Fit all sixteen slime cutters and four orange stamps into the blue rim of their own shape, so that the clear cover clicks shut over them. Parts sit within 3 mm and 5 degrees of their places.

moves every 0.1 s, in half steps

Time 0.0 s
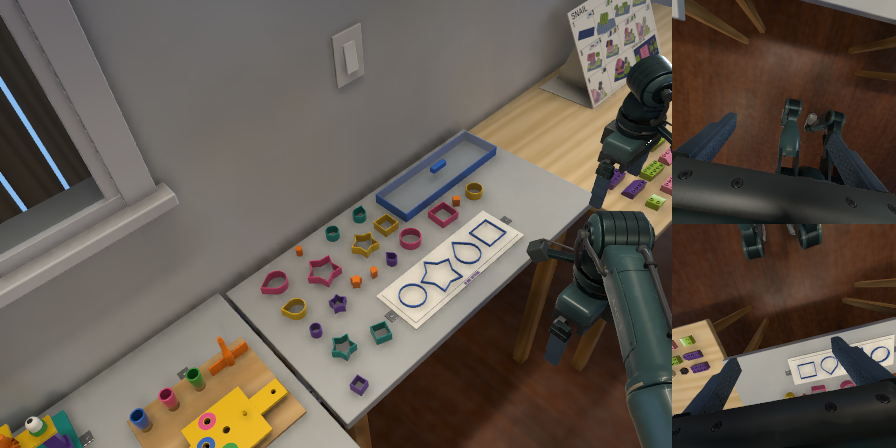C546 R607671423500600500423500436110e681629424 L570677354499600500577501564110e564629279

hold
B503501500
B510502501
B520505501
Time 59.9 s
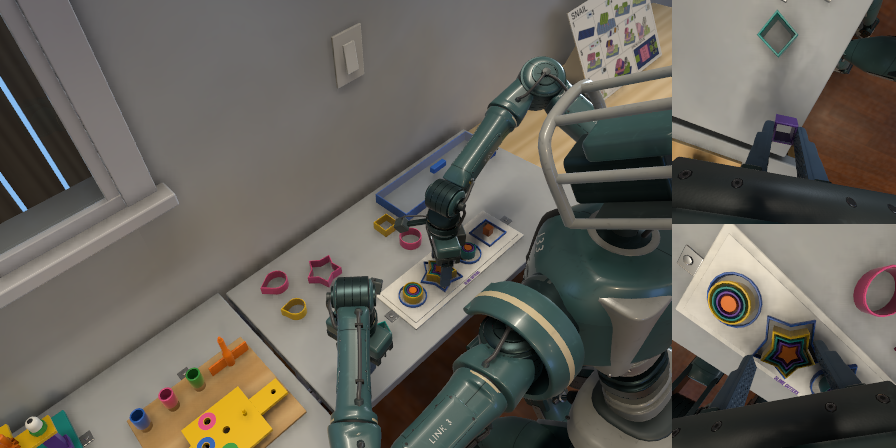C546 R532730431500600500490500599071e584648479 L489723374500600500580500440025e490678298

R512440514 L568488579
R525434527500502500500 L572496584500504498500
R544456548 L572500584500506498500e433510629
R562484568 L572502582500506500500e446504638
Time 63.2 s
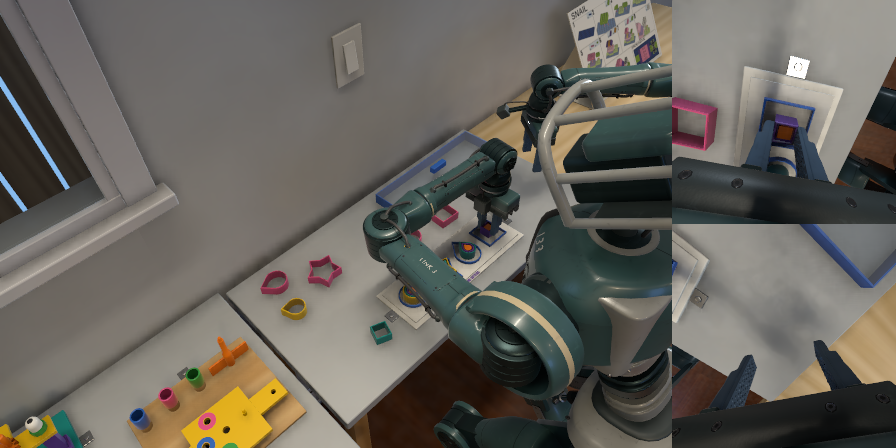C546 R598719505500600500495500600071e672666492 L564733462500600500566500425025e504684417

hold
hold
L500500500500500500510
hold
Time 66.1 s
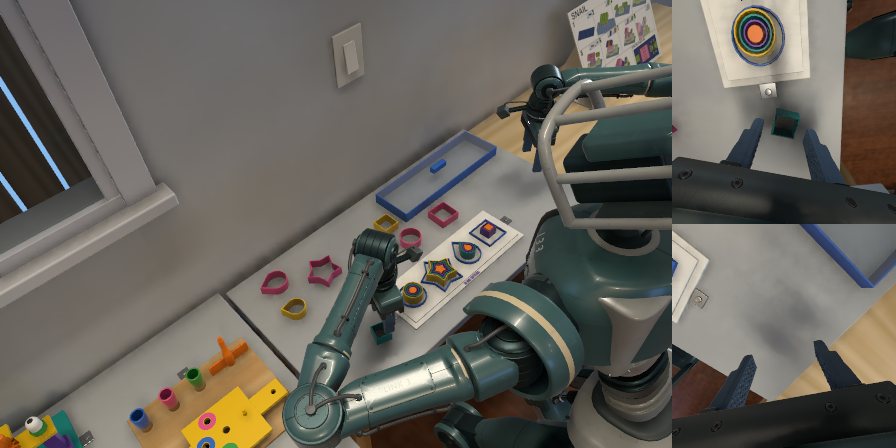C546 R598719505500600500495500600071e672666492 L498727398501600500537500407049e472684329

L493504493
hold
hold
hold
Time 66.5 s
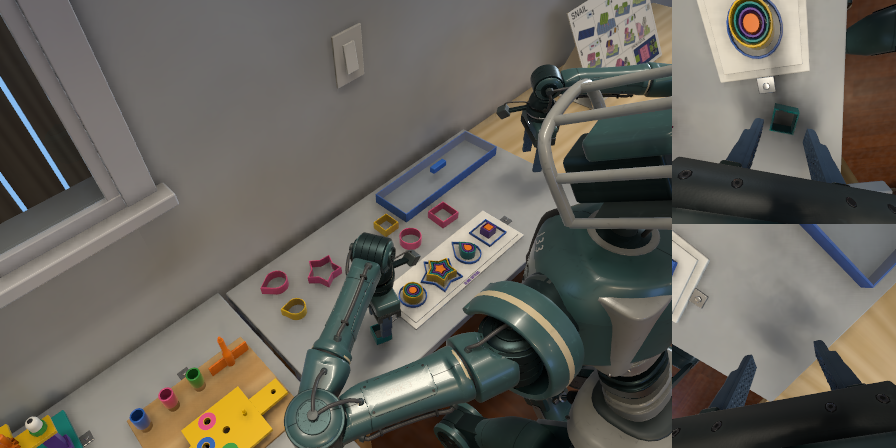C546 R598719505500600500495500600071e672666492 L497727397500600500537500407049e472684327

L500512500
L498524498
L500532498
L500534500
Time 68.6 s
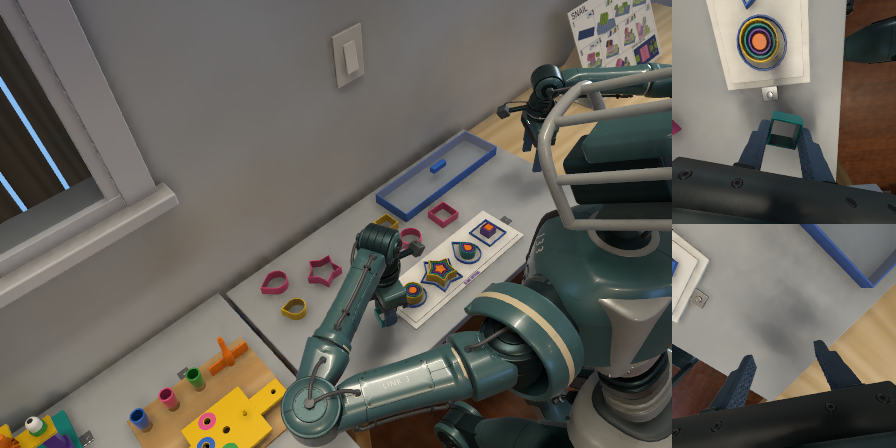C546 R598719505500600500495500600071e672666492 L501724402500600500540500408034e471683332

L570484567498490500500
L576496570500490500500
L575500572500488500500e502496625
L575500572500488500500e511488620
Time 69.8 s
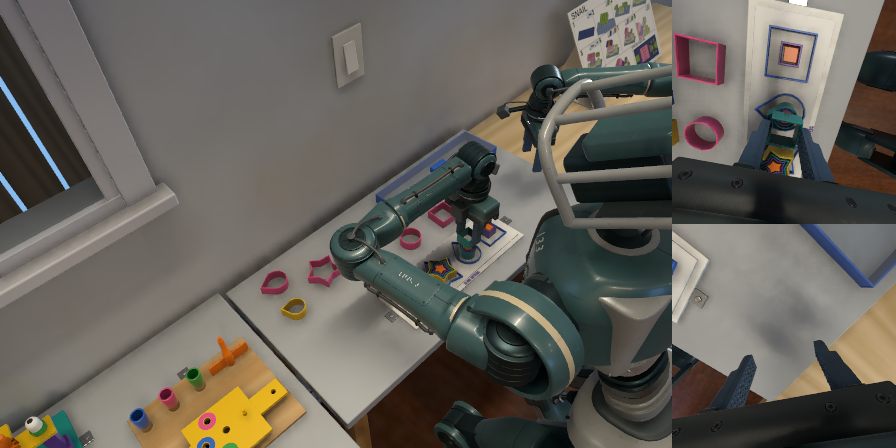C546 R598719505500600500495500600071e672666492 L551722449500600499562499421034e489680405

L570504569502490500500
L563508562502492500500
L545512544500494500500e546498534
L527510526e530498520
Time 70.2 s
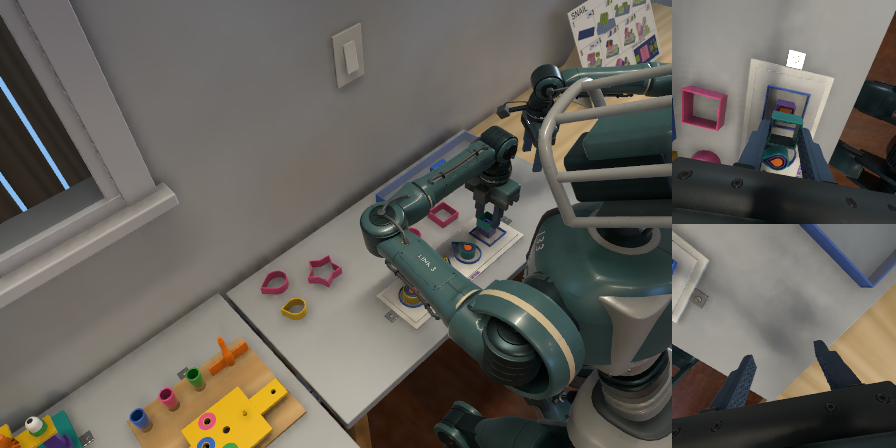C546 R598719505500600500495500600071e672665492 L563724461500600499566500425034e503680417

R500500500 L513506512502498498500e509498505
hold
hold
hold
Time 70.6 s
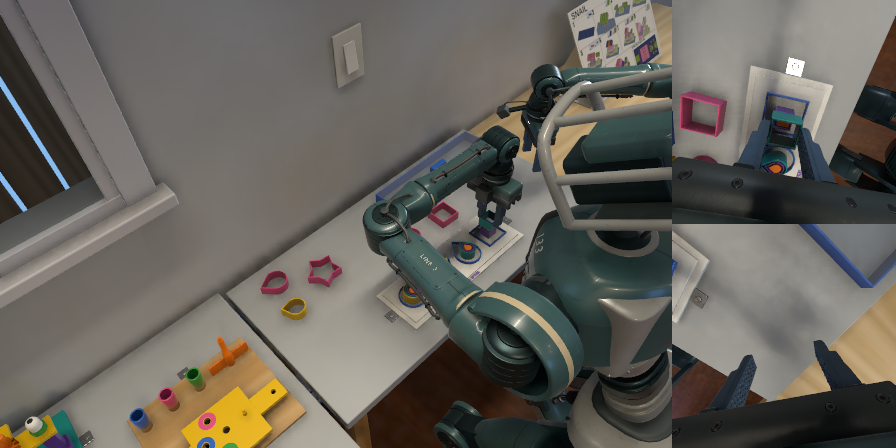C546 R598719505500600500495500600071e672666492 L564725462500600500566500425034e504679417

L498504500500502500500
L498510502
L500516502
L500520500
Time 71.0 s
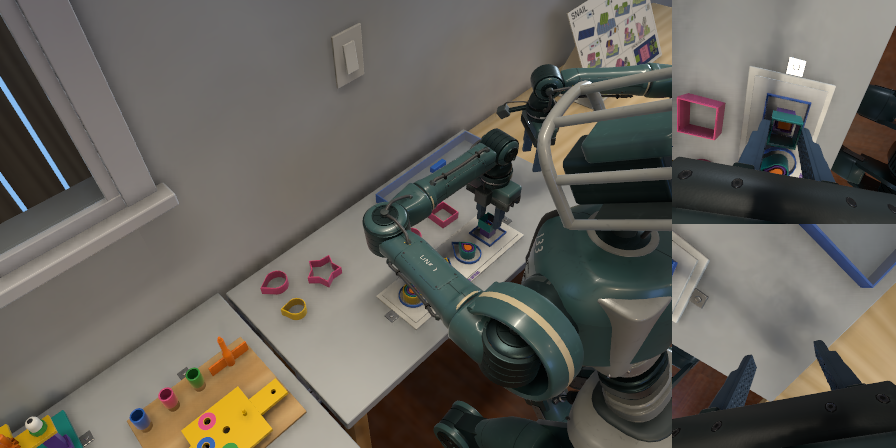C546 R598719505500600500495500600071e672666492 L564727462500600500566500425034e504680417

L500526500
L500528500
L500524500
L500516500
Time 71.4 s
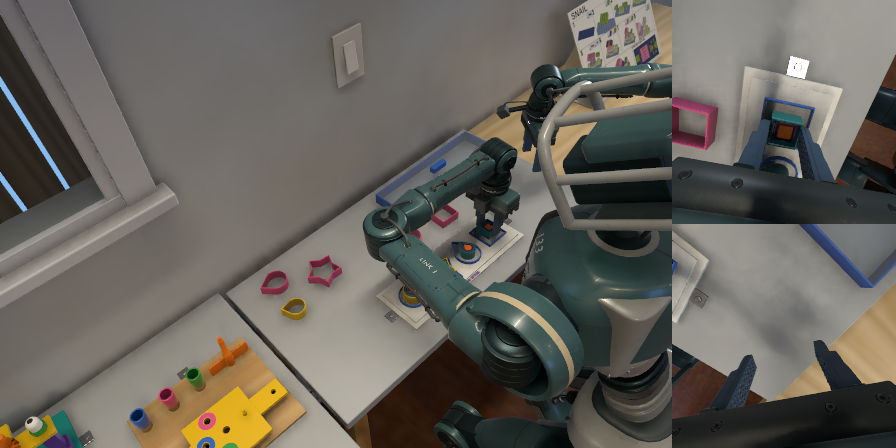C546 R598719505500600500495500600071e672666492 L564733462500600500566500425034e504683417

hold
L500502500
hold
hold
L500500500500500500510
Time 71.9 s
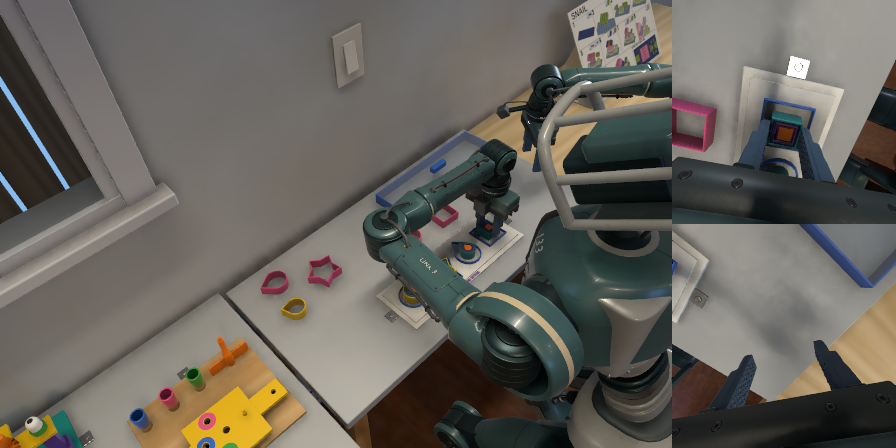C546 R598719505500600500495500600071e672666492 L564733462500600500566500425035e504684417

hold
L500498500
hold
L500498500
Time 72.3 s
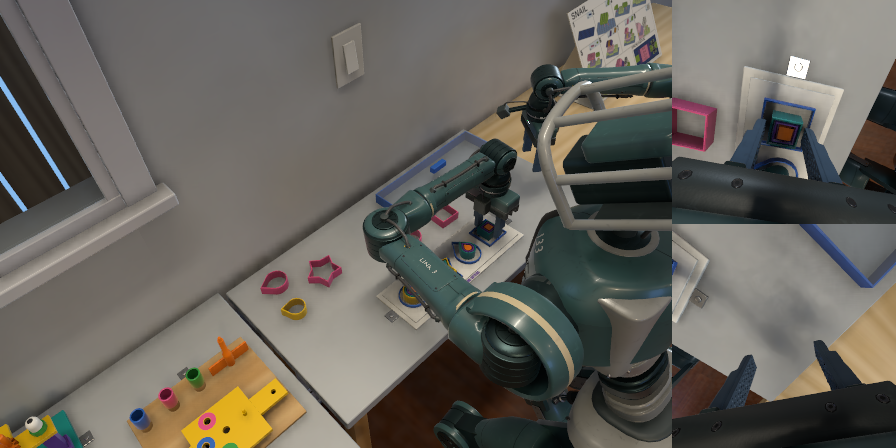C546 R598719505500600500495500600071e672666492 L564733462500600500566500425044e504684417

L500496500
R494500497500500500487 L500484500
R485502494500498500500 L498466500
R465502489500494500500 L480458495
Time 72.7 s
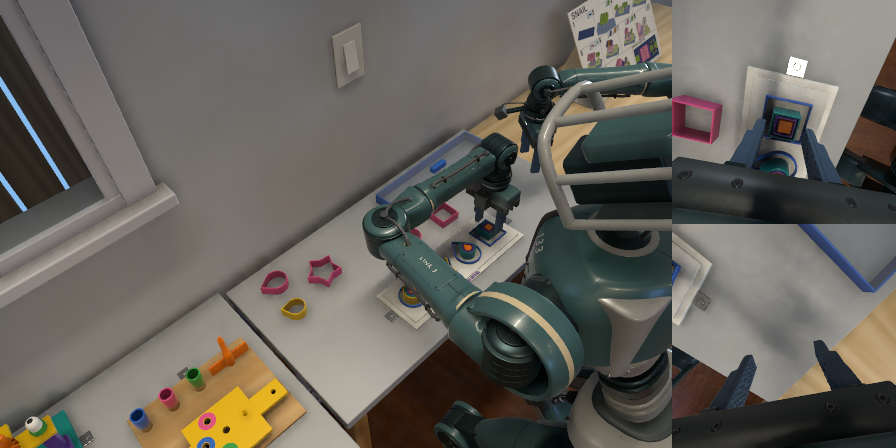C546 R596719504500600500494500600071e671666493 L563728462500600500566500425044e504682417

R442504482500488500500 L449462489500498502500
R420506476500484500500e426458525 L421472484500494500540
R405508470500480500500 L406488482500494500540
R397508467500480500500 L400498481498494500540
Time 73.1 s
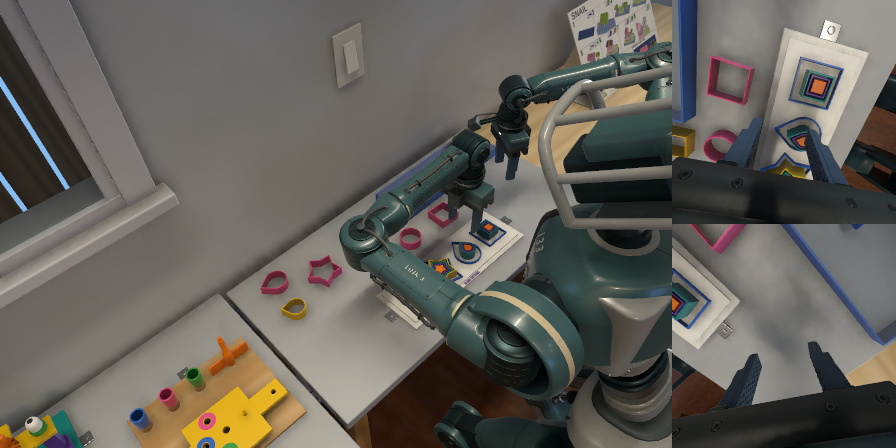C546 R577720498501600500480500598058e655658498 L545723458500600500568500427058e493679409

R395508466500480502500 L398502481498494500536
R397508467500478502500 L398502479500494500500
R395508466500478502500e391488502 L398500479500494500500
R395508466500478502500e392490494 L398500481500492502500
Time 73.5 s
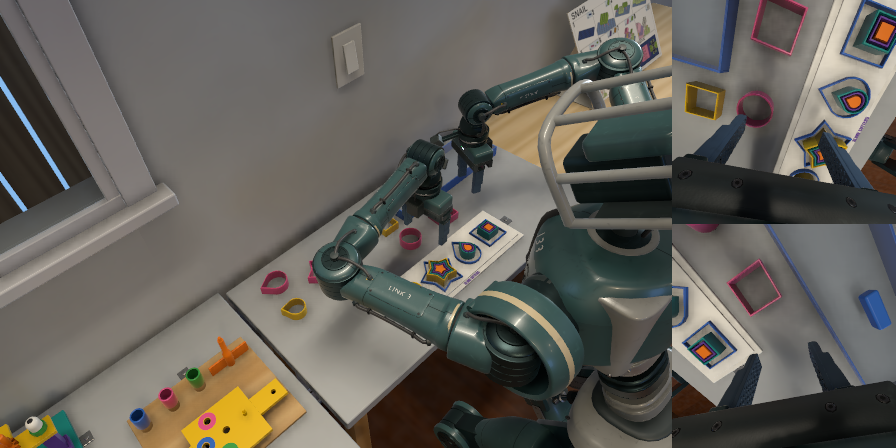C546 R554722490500600500465500594058e631654500 L523723454501600500572500431089e481681395

R397508467502478502500 L398500481500492502500
R395508466500480502500 L398502481500494500500
R395508466500480500500 L400502481500494500500
R395508466500478500500 L400500481500494502500e476494449
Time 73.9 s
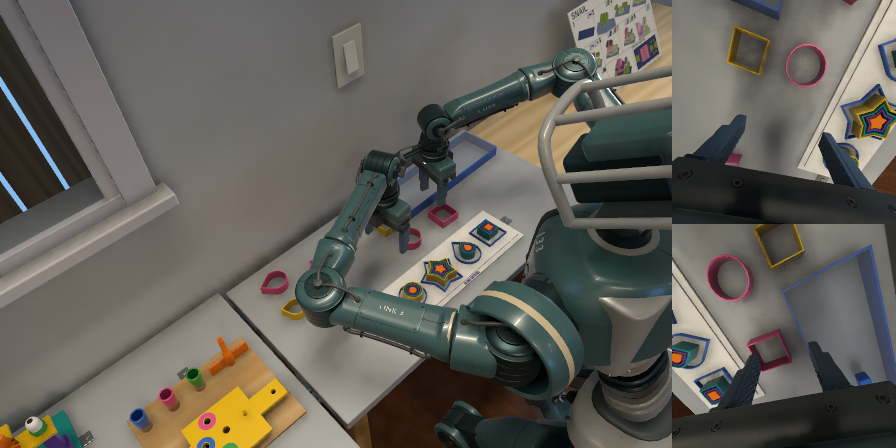C546 R531724483501600500450501587058e607655496 L501723449500600500575500434089e474682382

R397508469502478502500 L400500481500494502500e480492451
R399508471502480502500 L400500481500494500500
R403510471500482500500 L398502481500492500500
R420512476500484502500 L402508481500492502500
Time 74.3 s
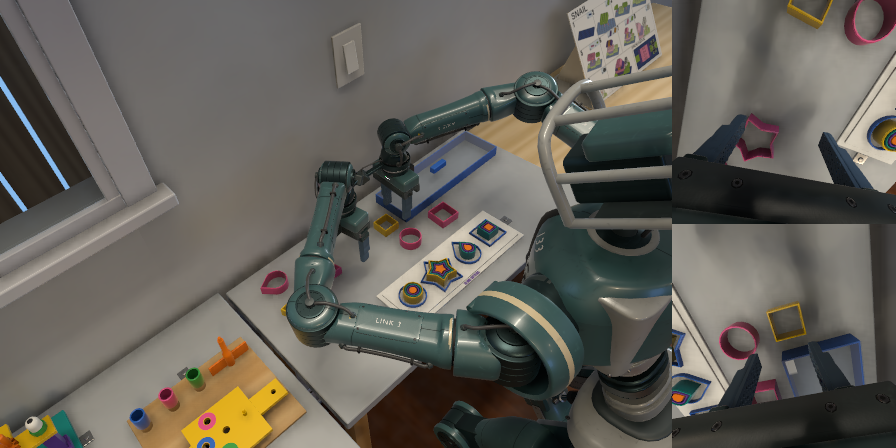C546 R510726475501600499438501578058e585661486 L478724445500600500579500438089e471681372

R449512485502488502500 L410516482500494502500
R472508494 L429518485500496500500
R490502499500498500500 L453516490
L474510495500498502500
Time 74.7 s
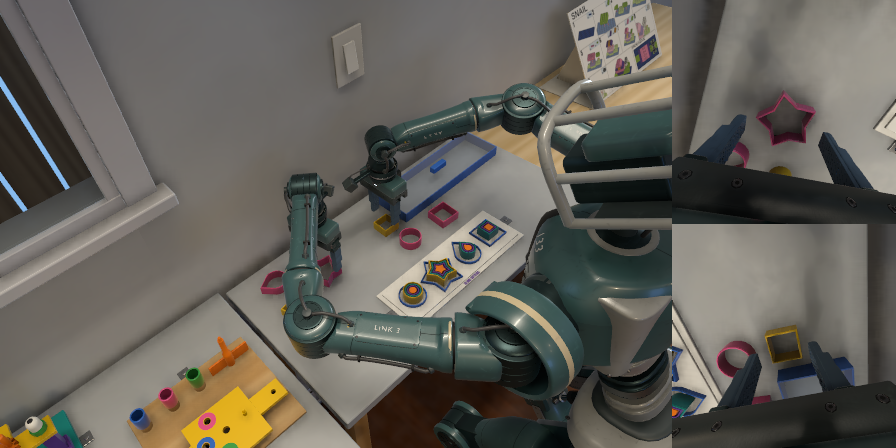C546 R504728474500600500435501576058e579664481 L465727442501600500580499440089e470683368

L490504499
R500500500
hold
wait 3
L502498500
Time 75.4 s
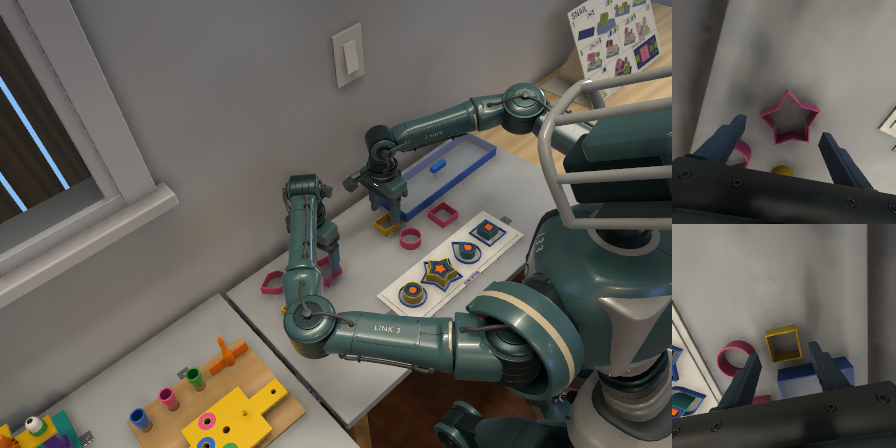C546 R504728474500600500435500576058e579664481 L464727442500600500581500441089e470683368

hold
hold
hold
R500512500 L502512500
R500524500500502500500 L504524501
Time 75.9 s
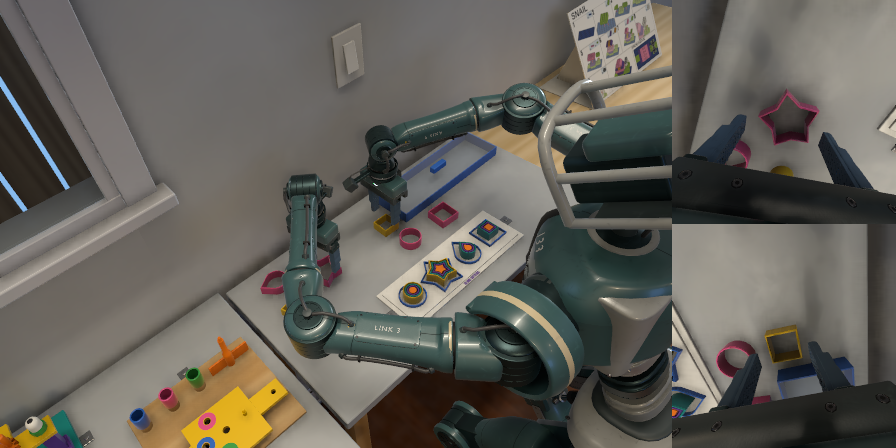C546 R504728474500600500435500576058e579664481 L464728442500600500581500441089e470683368

R500532500 L504532501
R500534500 L502534498
R500526500 L500526498e500506498
R500516500 L498516500e500502500
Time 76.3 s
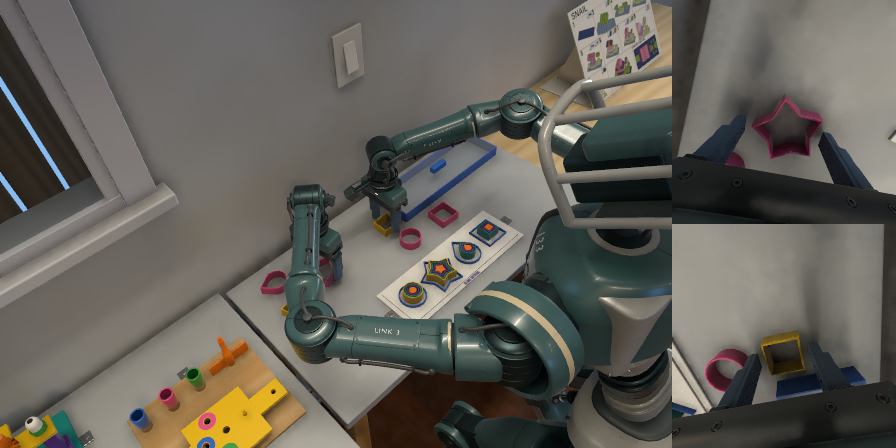C546 R504735474500600500435500576058e578667482 L465735442500600500581500441089e470686367

R500508500 L500508500e500500502
hold
hold
R500500500500500500482 L500498500500500500481
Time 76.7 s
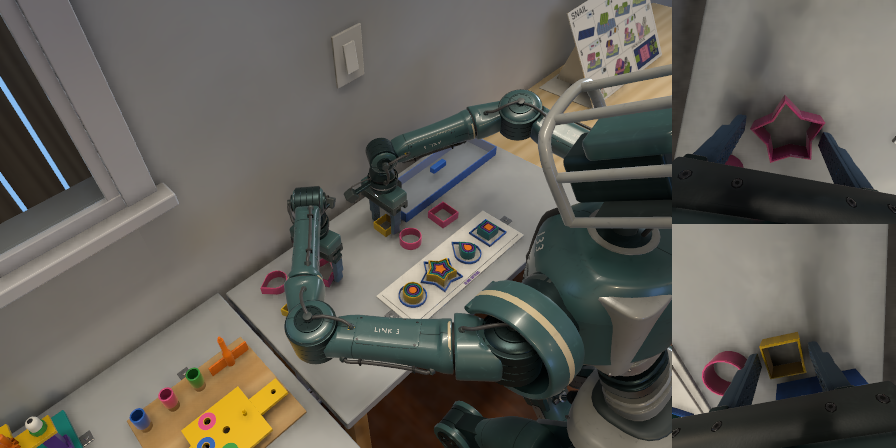C546 R504736474500600500435500576058e578668482 L465736442500600500581500441089e470686367

hold
hold
hold
hold
hold
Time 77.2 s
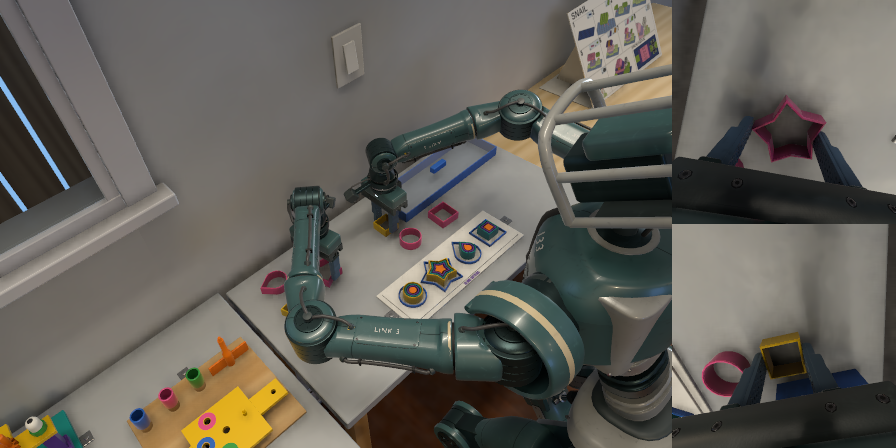C546 R504736474500600500435500576044e578668482 L465736442500600500581500441073e470686367

R500488500 L500492500
R502474500 L500478500
R504454499 L500458500
R512440498 L508444499500502500500
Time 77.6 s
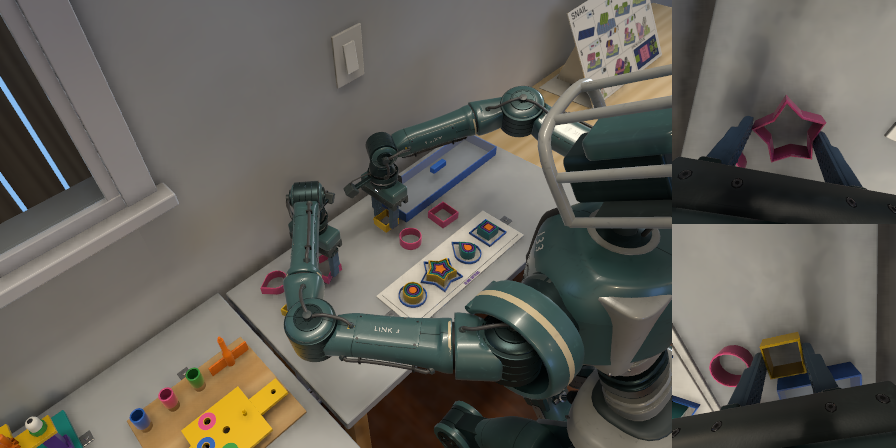C546 R505731474500600500435500576044e579665482 L465731442500600500581500441073e470684367

R545448492e544452522 L539448497500506500500
R581468482 L573462493500508500500
R602486479 L592478490500508500500e499492496
R606496477500498500500 L599492486500508498500e500492500
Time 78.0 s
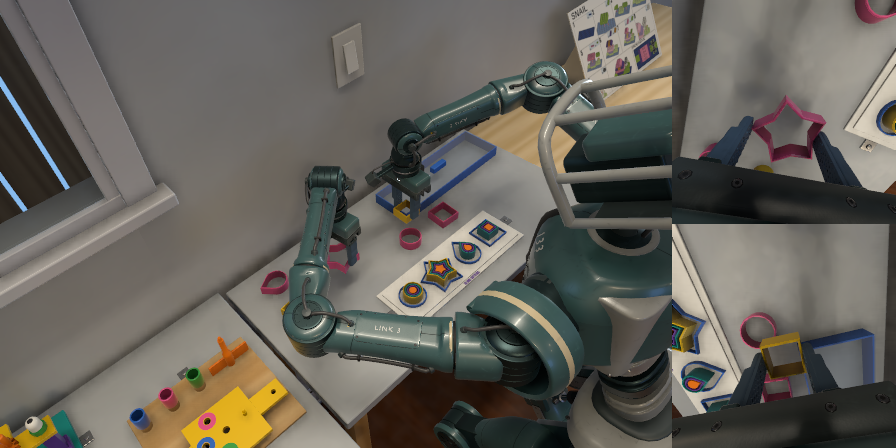C546 R517723471500600500435500576044e592656489 L476722441500600500578501437073e470681367

R606500477 L601500487498510498500
R606500477 L600500489500510498500
R606500477498500498500 L600500489500508500500
R604502477 L601500487500508500500
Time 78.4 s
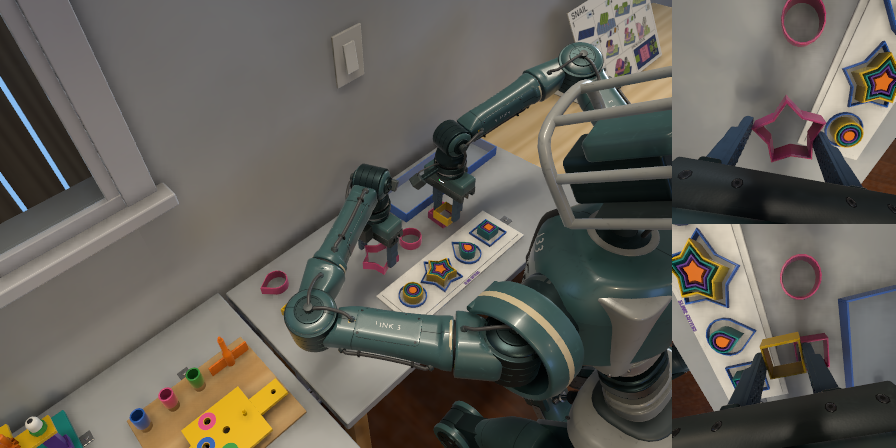C546 R543722466499600501434499576044e610652496 L500722438499600500573501432073e471681370

R600506478 L600500489498510498500
R589510479e569494511 L600500489498510498500
R566512486498498498500 L594506488500508498500
R541510491 L582510488500506500500
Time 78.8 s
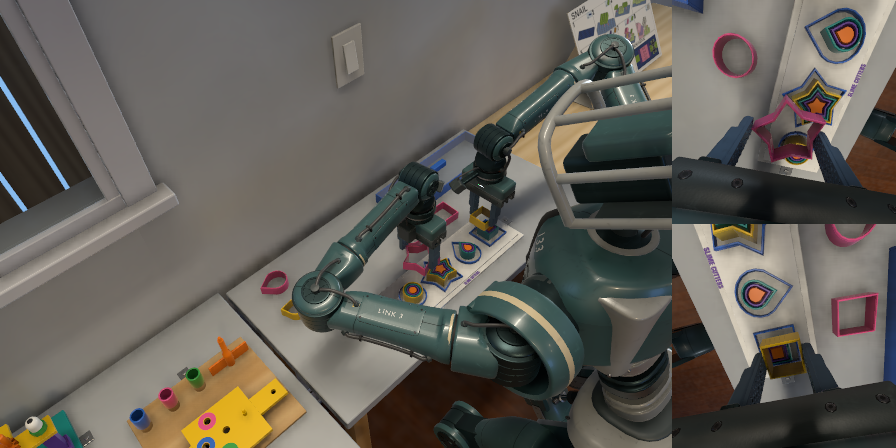C546 R562724462500600500434500575044e625651499 L522723435500600500568500427073e473681380

R519508496 L559512493500504500500
L535510496500504498500
L516506498
hold
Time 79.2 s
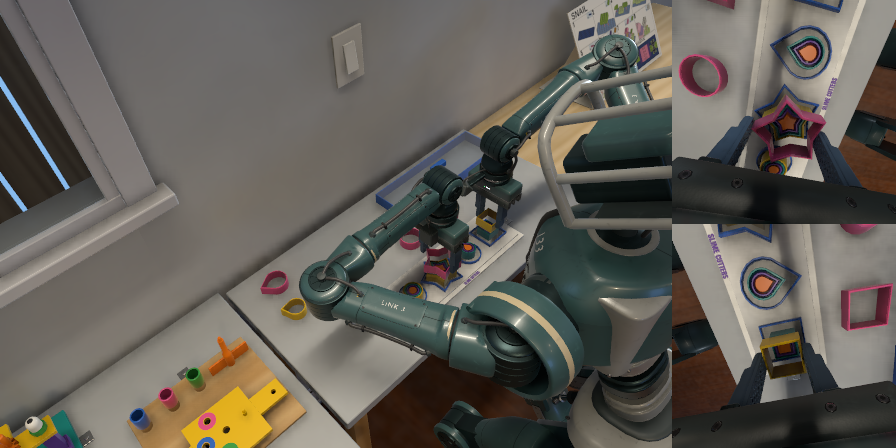C546 R564725462500600500434500575044e627651499 L531725434500600500566500425073e476682385

hold
hold
R500504500 L498504500e498492498
R500508500500502500500 L498510502e500498498
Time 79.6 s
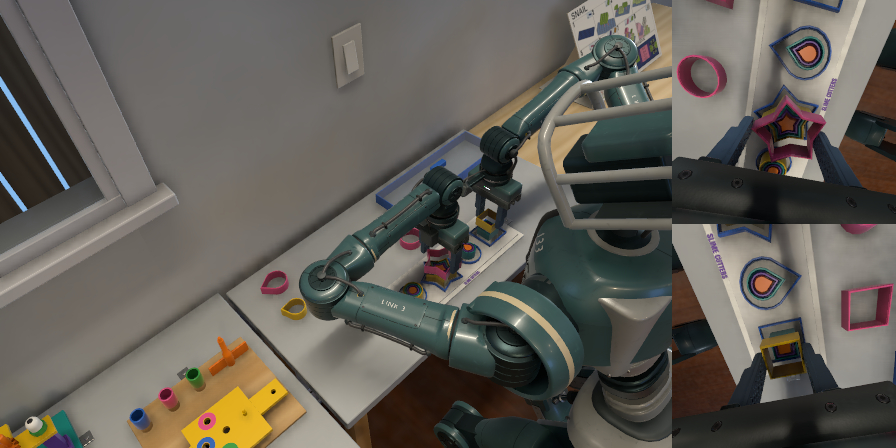C546 R564726462500600500434500575044e627652499 L531725434500600500566500425073e476681385

R500514500 L500514502
R500520500 L500520500
R500528500 L500528500
R500530500 L500530500
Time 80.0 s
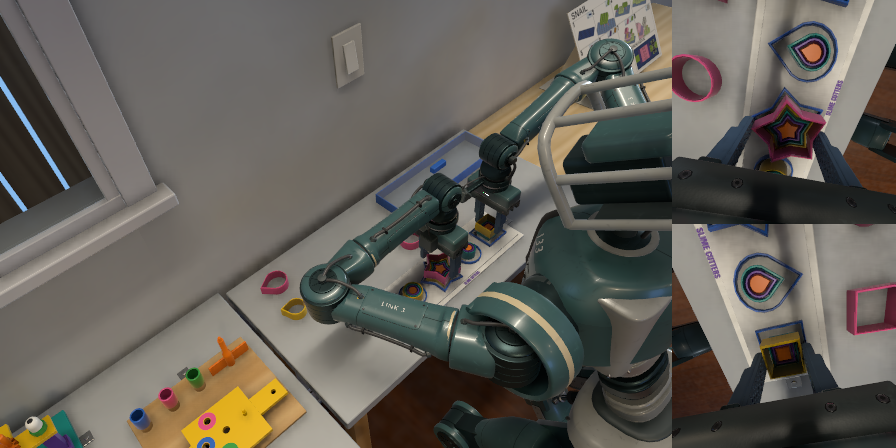C546 R564731462500600500434501576044e625654500 L531730435500600500566500425073e476684385

R500526500 L500526500
R500516500 L500518500
R500508500
hold
hold
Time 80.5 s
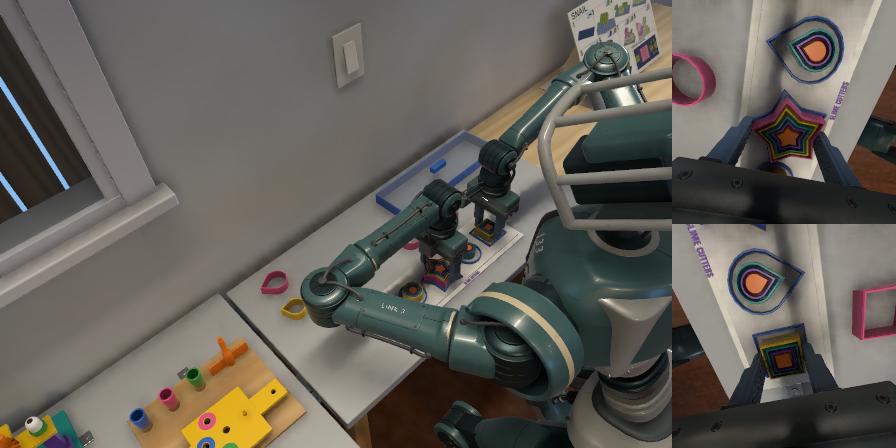C546 R564734462500600500434500576044e624656500 L531733435500600500566500425073e476686385

R500500500500500500510 L500500500500500500510
hold
hold
hold
R500498500 L500498500
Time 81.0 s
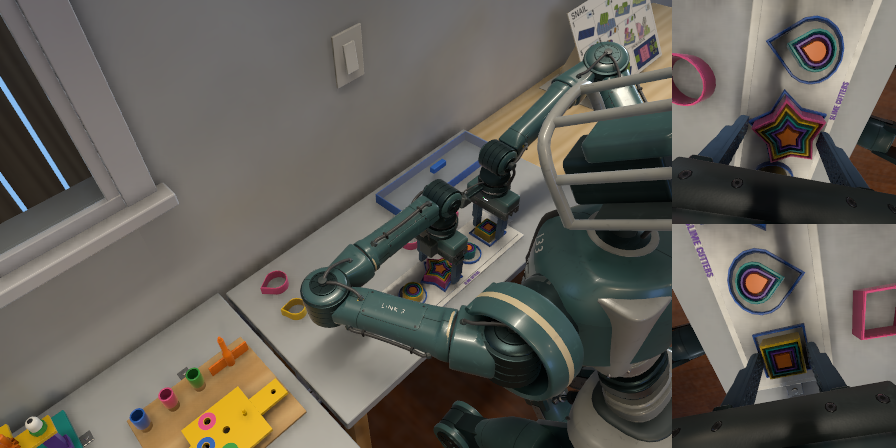C546 R564734462500600500434500576054e624656500 L531733435500600500566500425083e476686385

R500496500 L500496500
R498484500e504486499 L500484500
R498464500e507476493 L498464500
R480456499 L478454495
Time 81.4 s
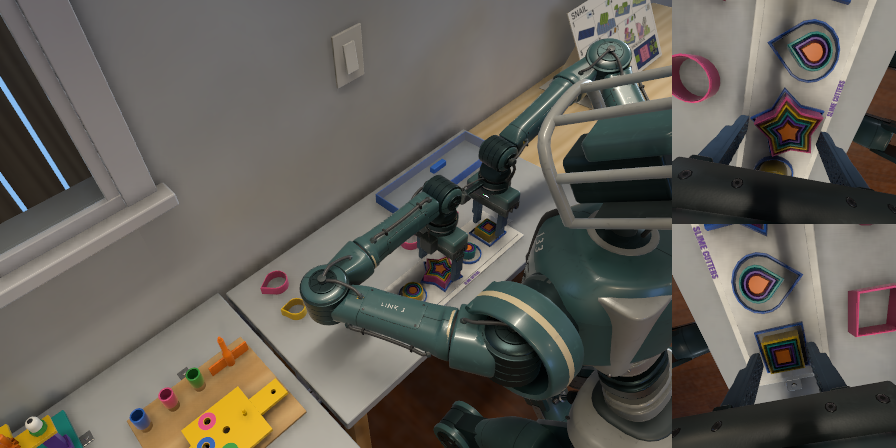C546 R564730462500600500434500576054e625653500 L531729435500600500566500425083e476684385

R447458501 L445460487500504500500
R417472500500500500514 L418474481500508500475
R401488499 L402490477500508500500
R397498501 L396498477500508500500
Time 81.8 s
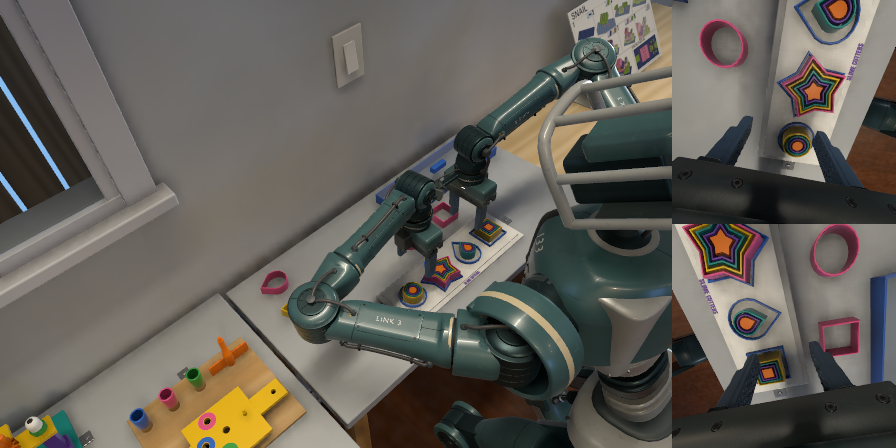C546 R551723462500600500435500576060e612651496 L518723431500600500563500422074e471681371

R395502501 L396502477500508500500
R397508501 L396500477500508502500
R405518500e422518466 L396500477500508502500
R423520500502500502500 L394500476500510500500
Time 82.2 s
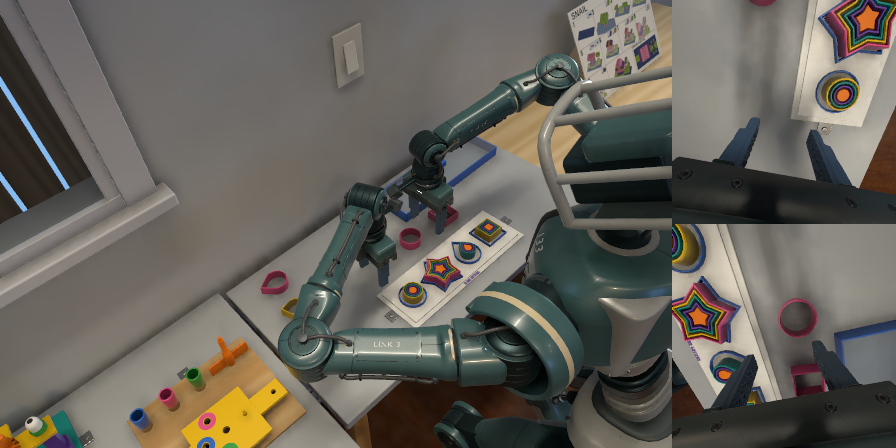C546 R526725461501600499434501576068e594655490 L492723425500600500558500418058e468682355

R449518502 L394502474500510500500e500496452
R473512503 L396502475500508502500e501492460
R490506501 L396500477500508502500
L400506477500508502500
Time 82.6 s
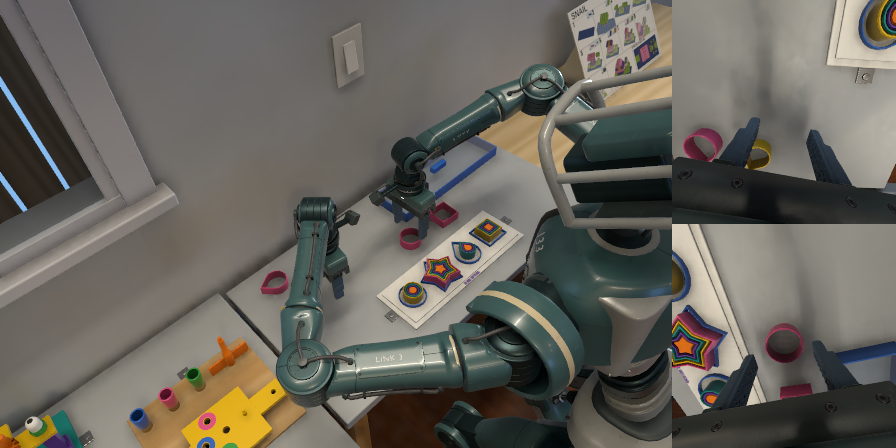C546 R518728461500600500435500576068e588657487 L469723419501600500552500415058e469682346

L406516478500508502500
L424520482500508502500
L449518489
L472510494
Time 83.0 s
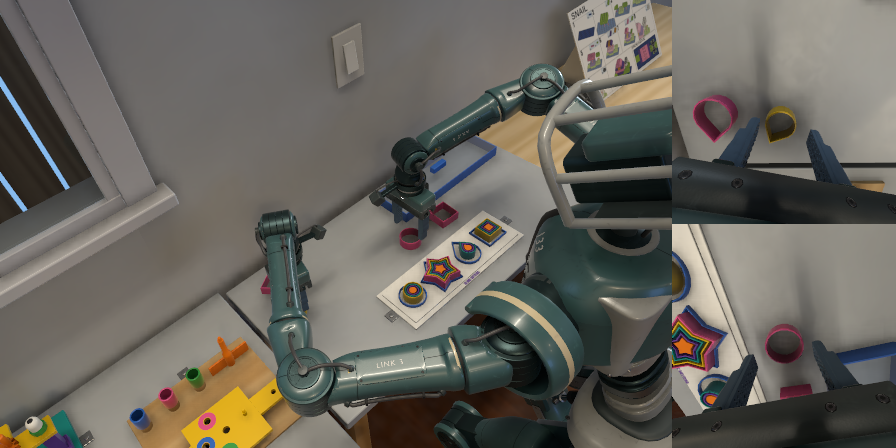C546 R518728461500600500435500576068e588657487 L452727415500600500548500412058e469683343

hold
hold
hold
R500512500 L500512500500502500500
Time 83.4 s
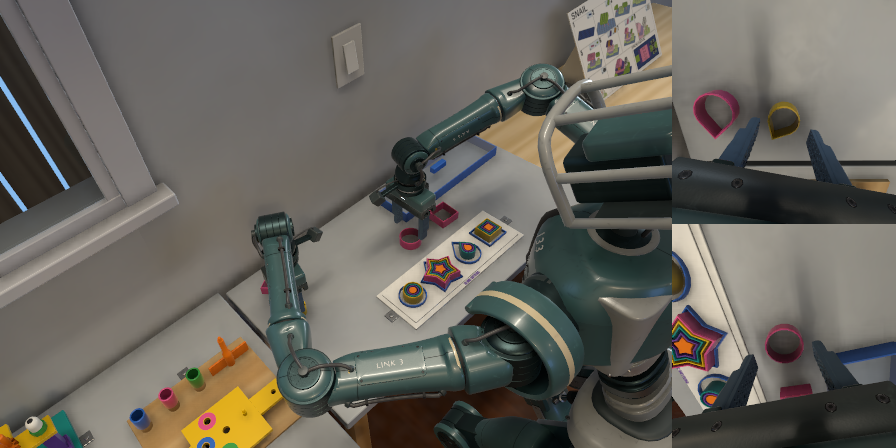C546 R518728461500600500435500576068e588657487 L451727415500600500548500412058e469683343

R500524500 L500524500
R500532500 L500532500
R500532500 L500532500
R500526500 L502526500
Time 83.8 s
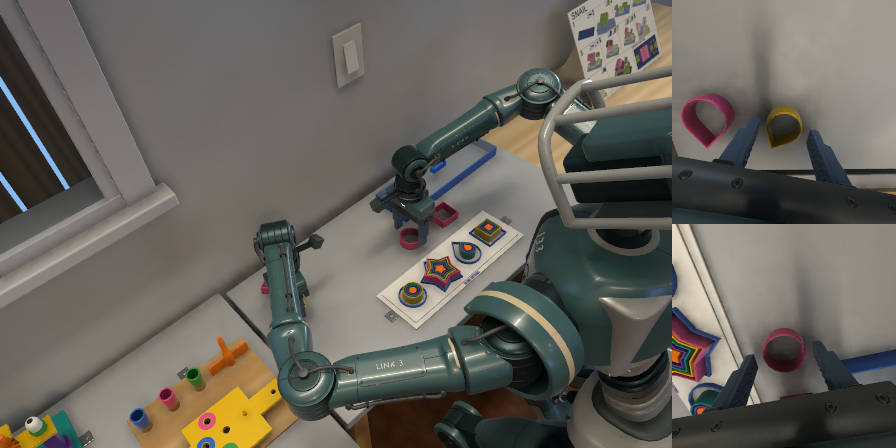C546 R518734461500600500434500576068e587660487 L451734415500600500547500412058e469685343

R500518500 L502518500
L500508500
hold
R500500500500500500482 L500500500500500500483
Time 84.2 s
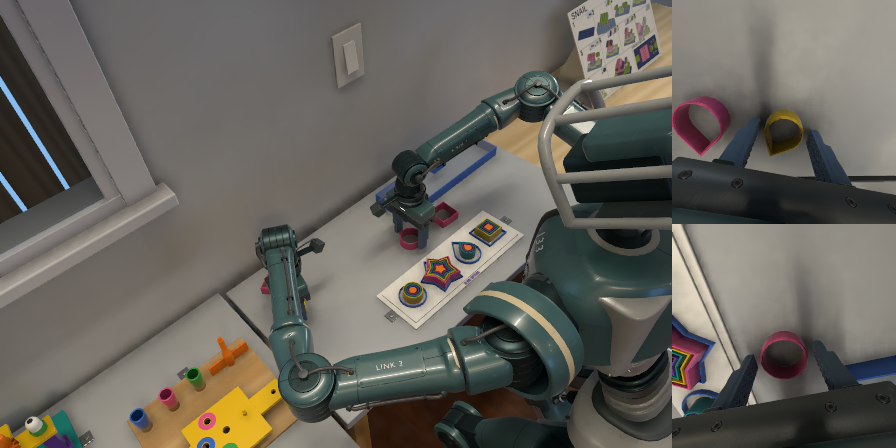C546 R518736461500600500435500576068e586661487 L451736415500600500547500412058e469686343

hold
hold
hold
hold
hold
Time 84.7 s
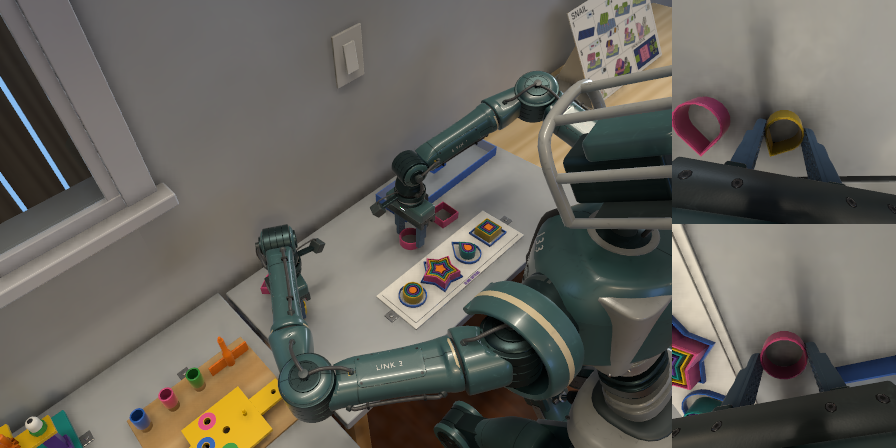C546 R518736461500600500435500576053e586661487 L451736415500600500547500412044e469686343

R500490500500500500496 L500500500500500500496
R500478500
R500460500
R499446494
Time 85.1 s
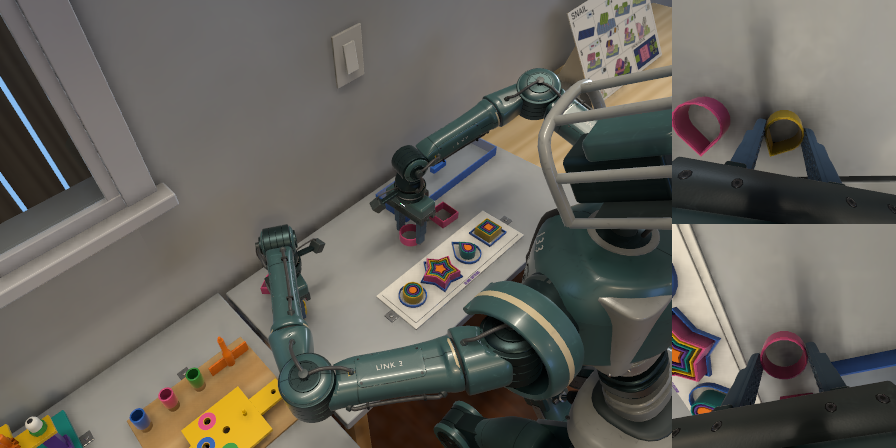C546 R518731461500600500434500576053e587659487 L451736415500600500547500412044e469686343

R496448465
R494460433
R495478413
R494492404
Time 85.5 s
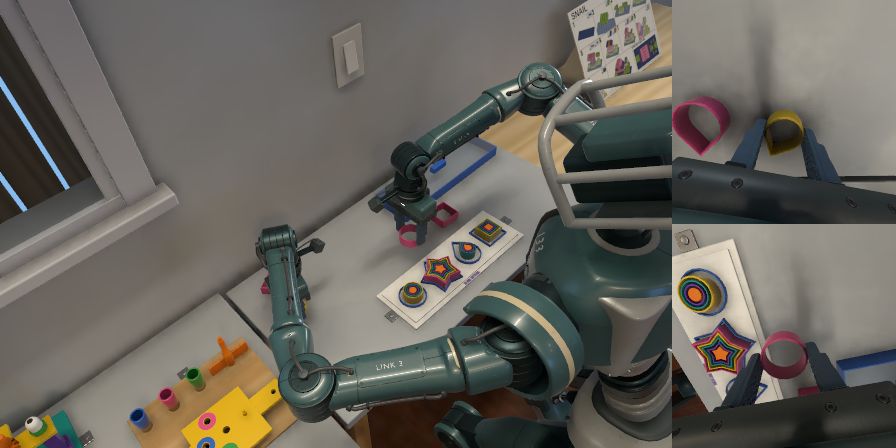C546 R518723449500600500434500576053e584654482 L451736415500600500547500412044e469686343

R492500402
R492502404
R495506411e464492453
R496510421e468492454
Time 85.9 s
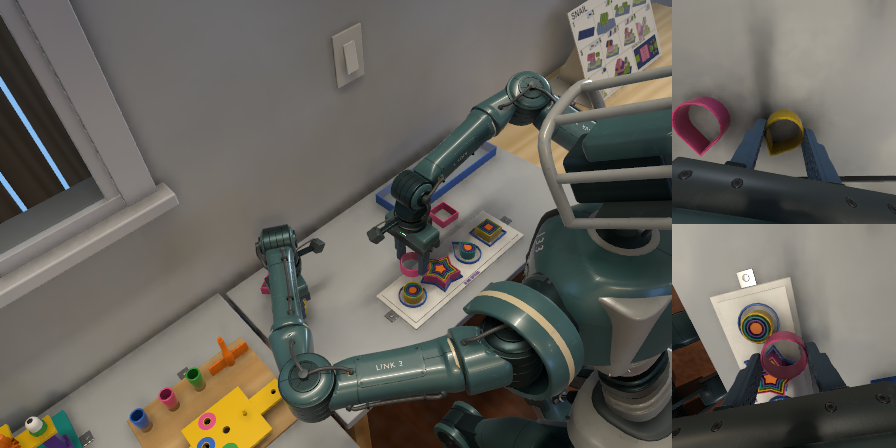C546 R517723428500600500435500576053e575652472 L451736415500600500547500412044e469686343

R495510443e476500467
R496508467
R498506486
R501502496
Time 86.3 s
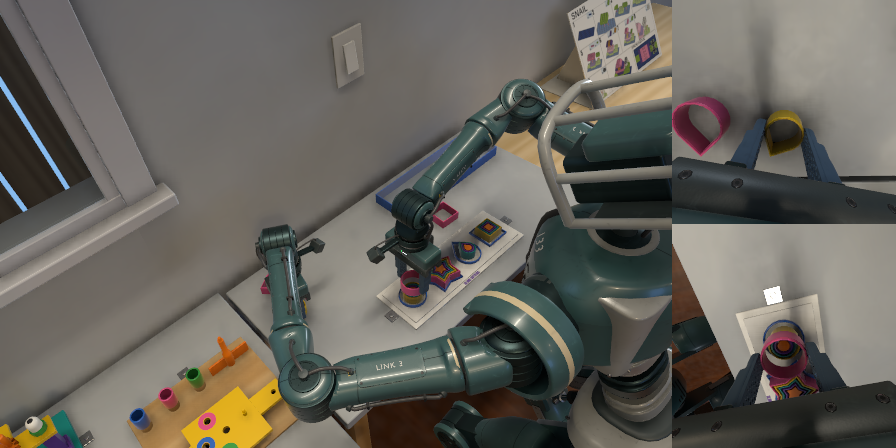C546 R516725419500600500434500576053e571652467 L451736415500600500547500412044e469686343

hold
hold
R498504500
R498510500
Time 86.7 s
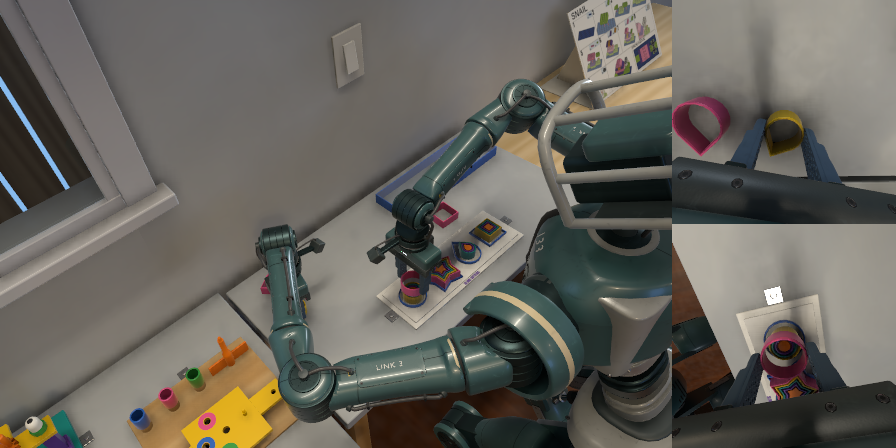C546 R516725419500600500435500576053e571652467 L451736415500600500547500412044e469686343

R500516500
R500520500
R500528500
R500532500
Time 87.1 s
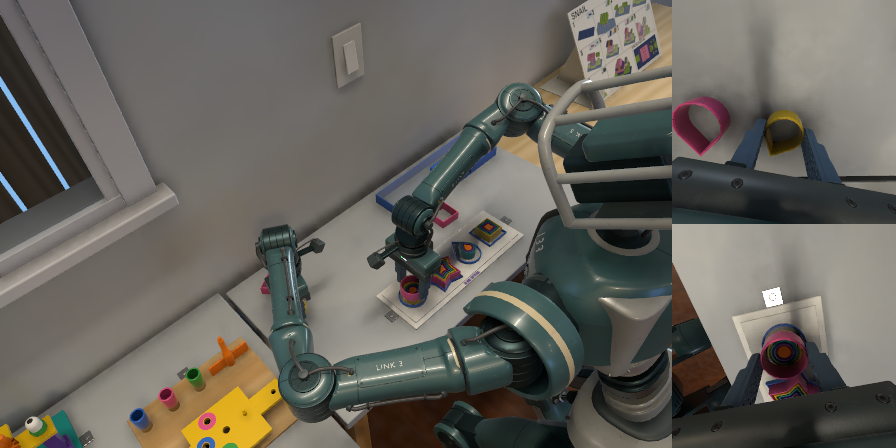C546 R516729419500600500434500576053e570655467 L451736415500600500547500412044e469686343

R502526500
R502516500
R500508500
hold
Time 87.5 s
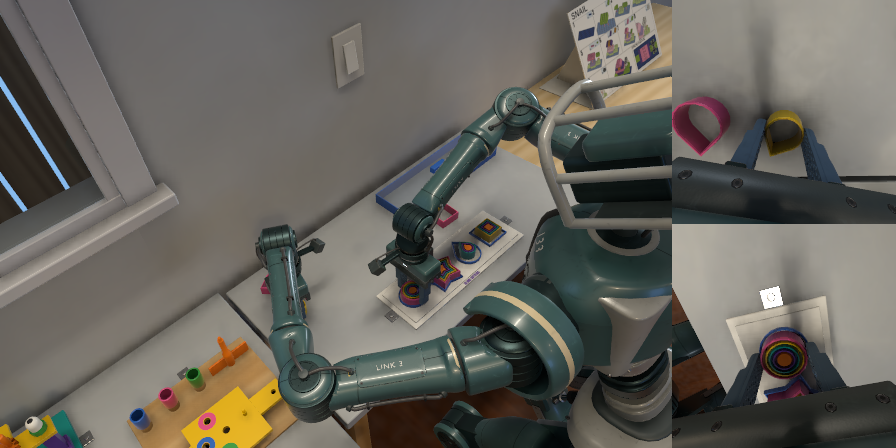C546 R516734419500600500435500576053e570657467 L451736415500600500547500412044e469686343

hold
R500502500500500500510
R500500500500500500509
hold
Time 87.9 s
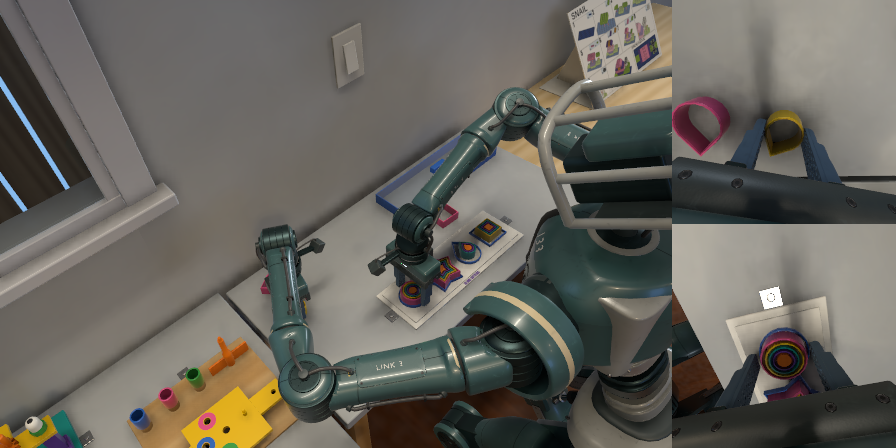C546 R516734419500600500435500576062e570657467 L451736415500600500547500412044e469686343

hold
L500498500
R500496502 L500488500
R500492502 L500472502
R500476500 L506450503500506500500e497476506
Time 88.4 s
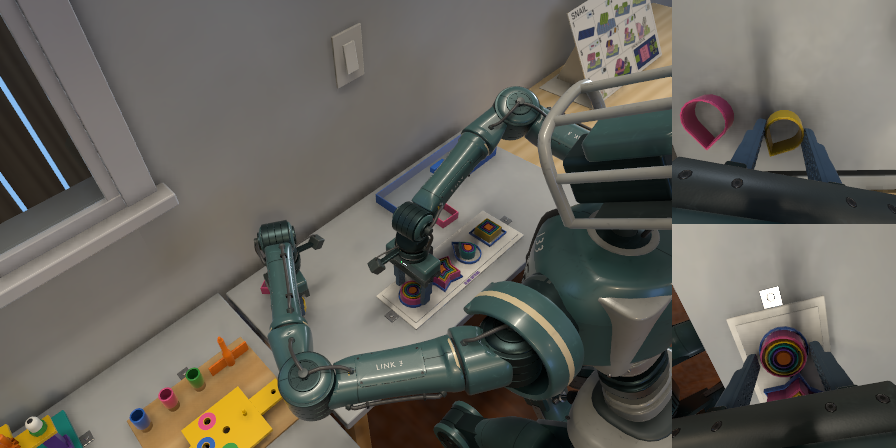C546 R516733419500600500435500576062e570656467 L451733415500600500547500412044e469685343

R503460504500504500500 L519434507500514500500
R512454530500524500500 L554448517500522500500
R523462557500548500505 L589474530500528500500
R532478581500562500500 L605492534500530498500
